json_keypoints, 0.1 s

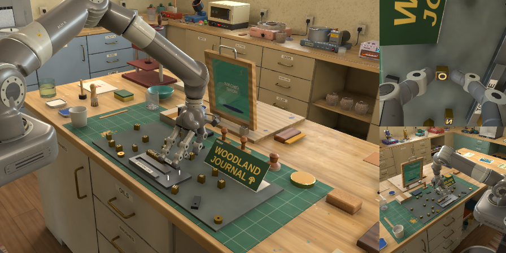R 639 -144 40, -5 0 -100, -100 5 5, 25, tips 0 -25 176, 30 124 157, 0 23 178, -30 122 159. Base. Camera -332 -832 693, 74 53 -42, 59 -81 2
{"arm": {"points": [645.4, -144.1, 160.1, 661.8, -145.1, 39.1, 616.5, -142.7, 41.4], "thumb": [0.0, -25.4, 175.6], "index": [30.3, 124.5, 157.0], "middle": [0.0, 23.2, 177.9], "ring": [-30.3, 122.3, 159.2]}, "base": [0.0, 0.0, 0.000]}

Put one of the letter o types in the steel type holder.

{"arm": {"points": [645.4, -144.2, 160.2, 658.1, -145.1, 39.4, 620.3, -143.1, 41.3], "thumb": [0.0, -21.4, 175.6], "index": [30.3, 124.1, 157.5], "middle": [0.0, 18.7, 177.9], "ring": [-30.3, 124.3, 157.2]}}
